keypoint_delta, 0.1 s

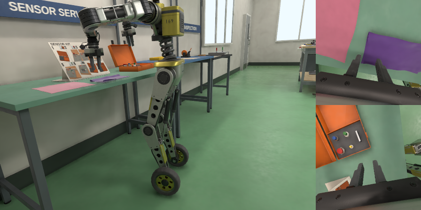R -219 -37 1702, 11 98 19, 84 0 -54, 25. L -395 102 1266, 1 100 0, 54 0 84, 39. Base. Camera 1011, -1 28 96, 100 5 0

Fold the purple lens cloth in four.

R500500500499501500499501500 L500505499499499501499499501 B500500500
